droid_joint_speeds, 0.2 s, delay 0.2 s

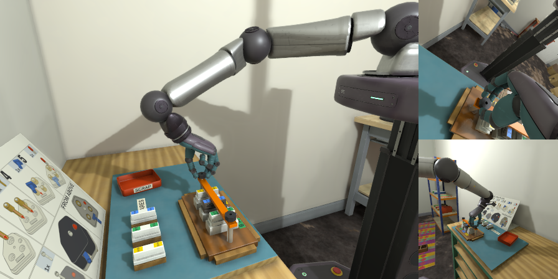R joints 27 94 64 59 -69 101 -166, 542 -41 871, 0 1 -100, -97 -25 0, 18, tips 15 30 124, 24 63 125, 6 63 126, -10 43 56, -22 42 50. Torso joints 830. Camera 566 554 1180, -8 -94 -33, -100 8 -1

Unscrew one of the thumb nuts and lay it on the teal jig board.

[0.00, -0.03, 0.01, 0.01, 0.02, 0.02, 0.00, 0.97, 0.000, 0.000, 0.000, 0.000, 0.000, 0.000, 0.000, 0.000, 0.000, 0.000, 0.000, 0.000, 0.000, 0.000, 0.000, 0.000]
